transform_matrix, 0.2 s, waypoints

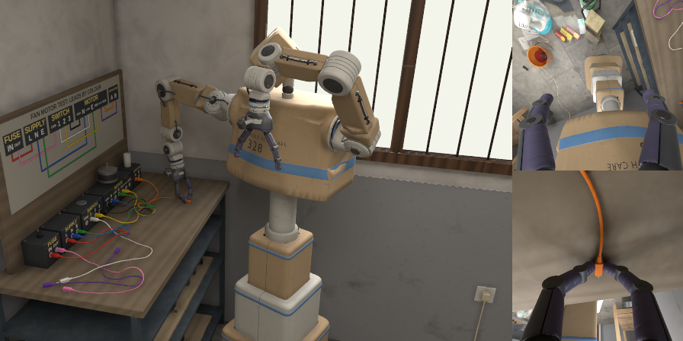R -42 -529 17, -2 29 -96, -100 -7 0, 10, tips 0 -12 146, 0 15 147. L 275 70 452, 0 0 -100, 0 -100 0, 126, tips 0 75 146, 0 -74 147. Base. Camera 1382 856 981, -75 -54 -38, -59 81 3
right matrix: 0.072 -0.997 -0.021 -0.042 -0.955 -0.075 0.288 -0.529 -0.289 -0.001 -0.957 0.017; gripper: 0.010; thumb: 0.000 -0.012 0.146; index: 0.000 0.015 0.147
left matrix: 1.000 0.001 -0.002 0.275 0.001 -1.000 0.001 0.070 -0.002 -0.001 -1.000 0.452; gripper: 0.126; thumb: 0.000 0.075 0.146; index: 0.000 -0.074 0.147
base: 0.000 0.000 0.000

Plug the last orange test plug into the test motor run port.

right matrix: 0.070 -0.997 -0.023 -0.042 -0.955 -0.074 0.288 -0.529 -0.289 0.002 -0.957 0.015; gripper: 0.000; thumb: 0.000 -0.005 0.143; index: 0.000 0.005 0.142
left matrix: 1.000 0.001 -0.003 0.276 0.001 -1.000 0.002 0.069 -0.003 -0.002 -1.000 0.452
